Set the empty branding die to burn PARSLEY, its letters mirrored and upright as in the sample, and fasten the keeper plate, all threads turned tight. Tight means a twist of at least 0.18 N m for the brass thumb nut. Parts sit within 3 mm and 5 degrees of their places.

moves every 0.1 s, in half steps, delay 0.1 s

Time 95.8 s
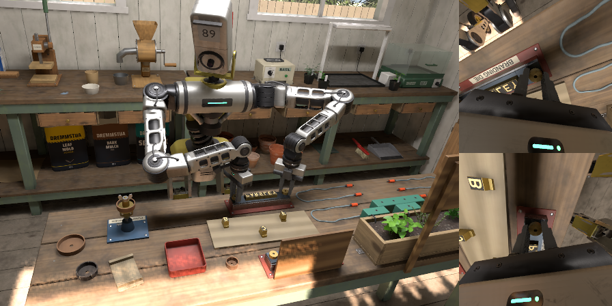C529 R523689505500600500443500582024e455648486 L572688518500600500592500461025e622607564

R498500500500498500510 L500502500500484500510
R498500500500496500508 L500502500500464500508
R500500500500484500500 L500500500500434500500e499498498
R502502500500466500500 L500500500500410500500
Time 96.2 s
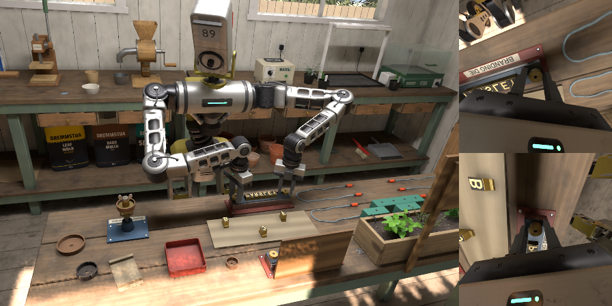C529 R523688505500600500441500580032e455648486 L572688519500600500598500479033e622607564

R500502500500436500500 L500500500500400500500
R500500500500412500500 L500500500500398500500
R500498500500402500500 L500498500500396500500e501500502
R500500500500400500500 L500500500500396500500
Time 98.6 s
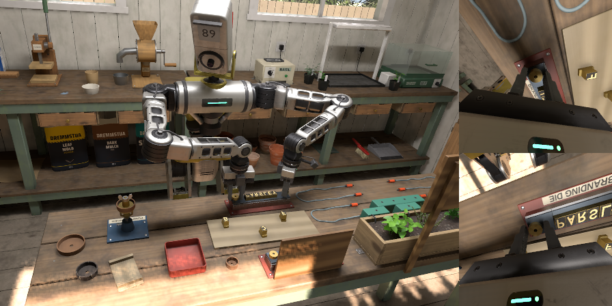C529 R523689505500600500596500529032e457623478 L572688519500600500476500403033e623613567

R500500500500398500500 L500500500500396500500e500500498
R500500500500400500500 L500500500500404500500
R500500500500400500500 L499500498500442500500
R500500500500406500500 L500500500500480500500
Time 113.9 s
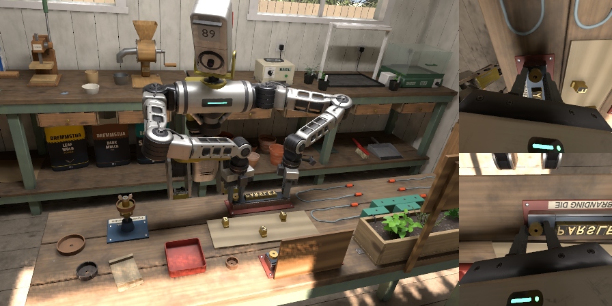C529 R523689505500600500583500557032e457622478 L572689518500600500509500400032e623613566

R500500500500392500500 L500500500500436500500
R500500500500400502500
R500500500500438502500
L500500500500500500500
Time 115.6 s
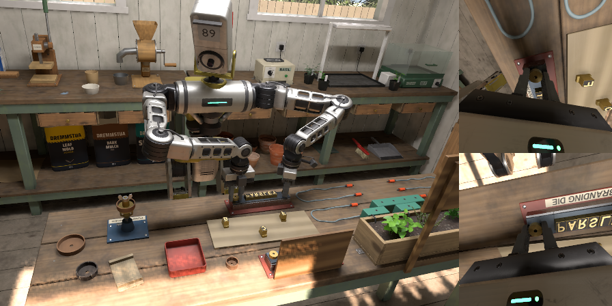C529 R523689505500600500597500524025e458622478 L572689519500600500471500404025e622614566

R499500498500604500500 L500500500500606500500
R499500498500604500500 L500500500500606500500
R499500498500604500500 L500500500500606502500
R499500498500604500500e496510501 L500500500500606502500e500490498
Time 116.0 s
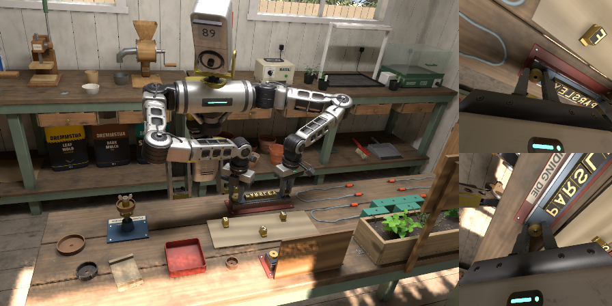C529 R523689505500600500585500447025e457625478 L572689519500600500411500455025e622613566

R499500498500604502500e499520504 L500500500500606500500
R498500500500604502500 L500500500500606502500
R498500500500604500500 L500500500500606502500
R498500500500604500500 L500500500500606500500
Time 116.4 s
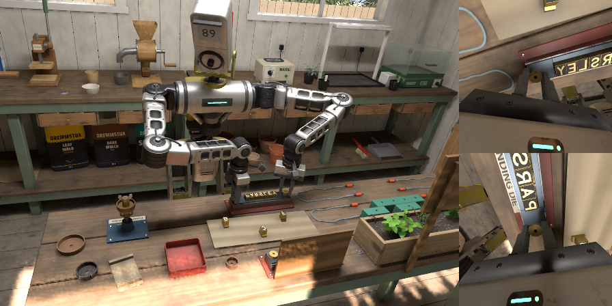C529 R523690505500600500523500403025e456629479 L572689519500600500406500533025e622611565

R498500500500604502500 L500500500500606500500e499492498
R498500500500606502500 L500500500500608502500
R500500500500606500500 L500498500500610500500
R500500498500606500500 L500498500500610500500
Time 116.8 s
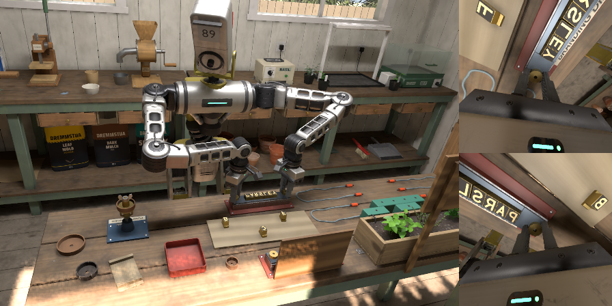C529 R523689505500600500447500415025e456634480 L573689519500600500457500590026e622610565

R500500498500606500500 L498500500500610500500e499492496
R500500498500606500500 L498500500500608500500
R500500498500608500500 L500500500500610500500
R498500500500608502500 L500500500500608500500
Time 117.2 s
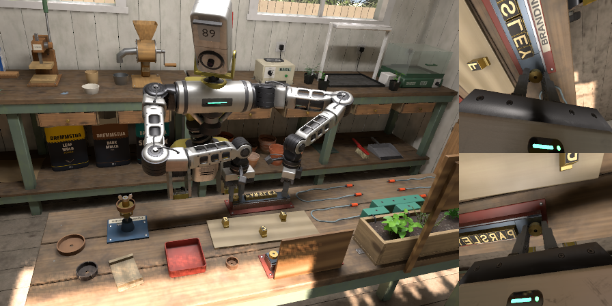C529 R523689505500600500403500477025e455638481 L572689519500600500537500593025e622609565

R498502500500600502500 L500500500500608500500e497492495
R500502500500562500500 L500500500500610500500
R500502502500524500500 L500500500500600500500
L500500500500564500500
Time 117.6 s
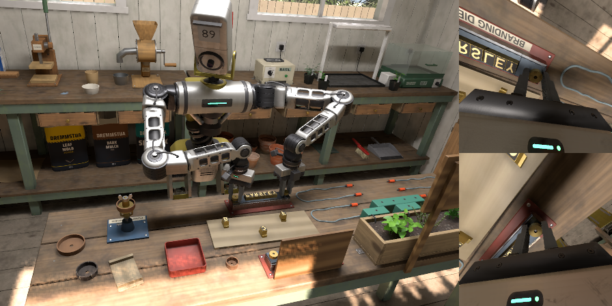C529 R523689504500600500406500534025e455643483 L572689519500600500592500539026e622608564

L500500500500524500500
hold
hold
R500502502500530500500 L500500500500530500500
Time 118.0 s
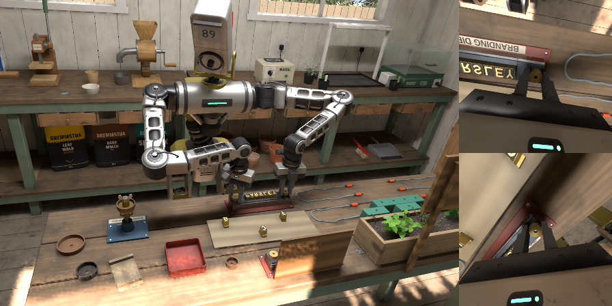C529 R523689504500600500406500534025e455643483 L572689519500600500598500521024e622608564

R500502502500554500500 L500500500500554500500e500492498
R500500500500540500500 L500500500500540500500
R500500500500516500500 L500500500500518500500
L500500500
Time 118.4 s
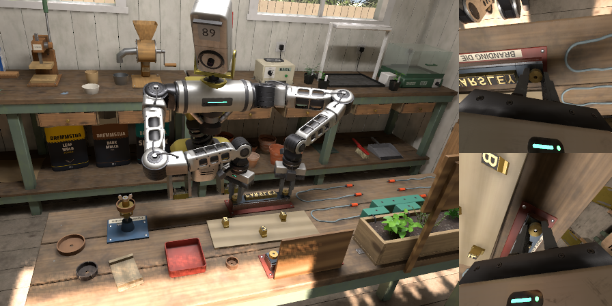C529 R523690505500600500418500557024e455644484 L572689519500600500600500496025e622607564

hold
R500500500500506500500 L500500500500506500500
R500500500500530500500 L500500500500530500500
R500500500500552500500 L500500500500552500500
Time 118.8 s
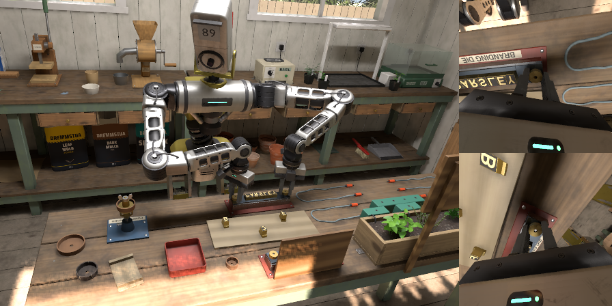C529 R523690505500600500420500561024e455644484 L572689519500600500600500491025e622607564

R500500500500540500500 L500500500500540500500
R500500500500516500500 L500500500500516500500
hold
hold
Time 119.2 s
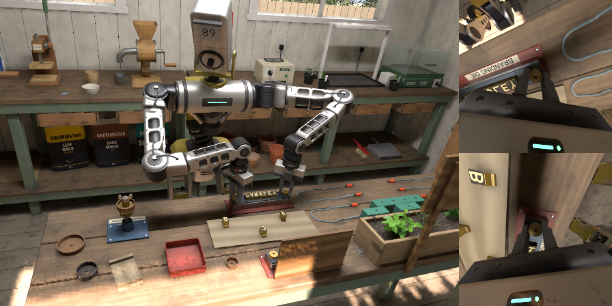C529 R523690505500600500435500576025e455646485 L572689519500600500595500469024e622607564

R500500500500502500515 L500500500500500500516
hold
hold
hold
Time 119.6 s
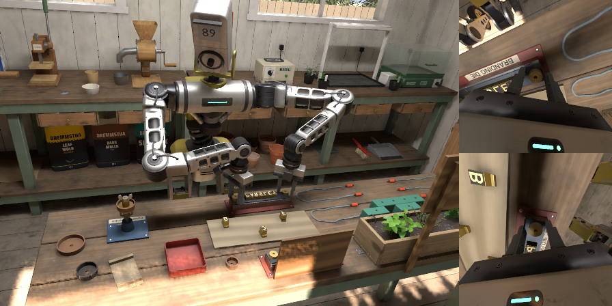C529 R523690505500600500436500577040e455646485 L572689519500600500595500469040e622607564

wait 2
R500472500 L500472500
R496440499 L502442500
R482412500e495428468 L510414509
R465400500e477388456 L519402517e506476553
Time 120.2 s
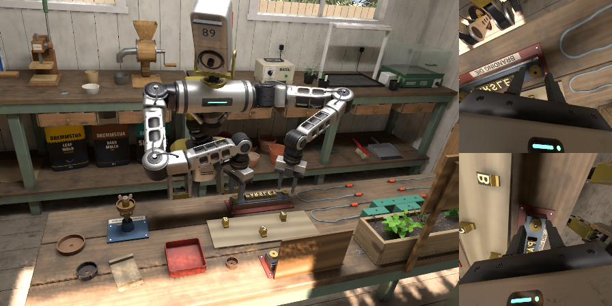C529 R523683504500600500436500577040e455644484 L573683518500600500595500469040e622606566

R451418501e459394466 L527418525
R444448501e447420480 L530446530
R457474500e455456490 L525474524
R473490500 L517490514
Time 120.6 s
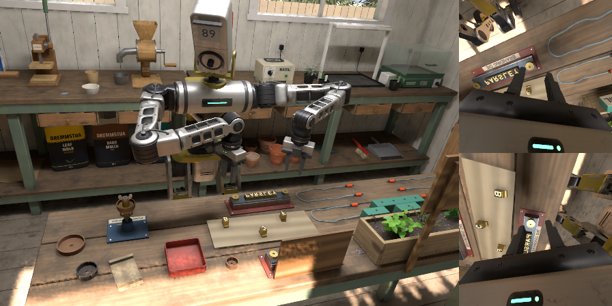C529 R513666505500600499436501577040e448622476 L578665524500600500595500469040e623604579

R488498499 L509496506
R494500499 L505498503
hold
hold
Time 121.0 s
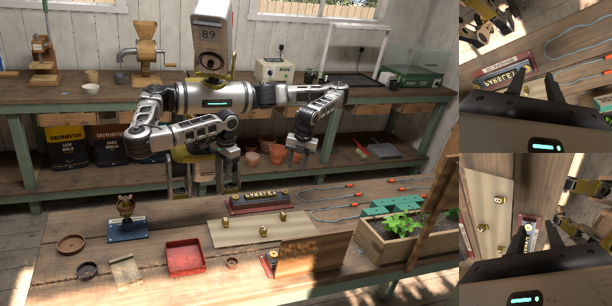C529 R509665504500600500436500577040e444621476 L580664526500600500595500468040e624606584

hold
hold
hold
hold
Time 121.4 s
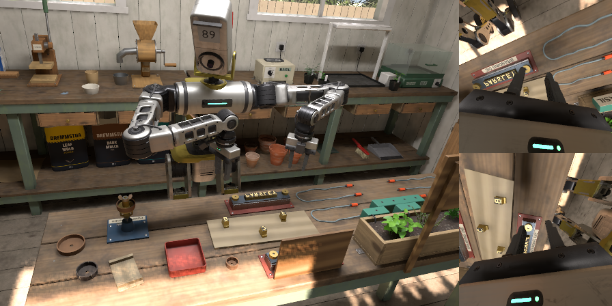C529 R509665504500600500436500577040e444621476 L581664526500600500595500469040e624606584

hold
hold
hold
hold
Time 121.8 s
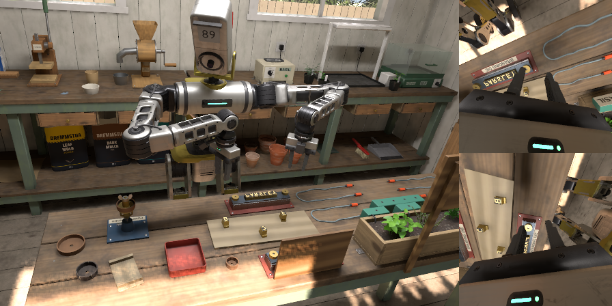C529 R509665504500600500436500577040e444621476 L580664526500600500595500469040e624606584

done
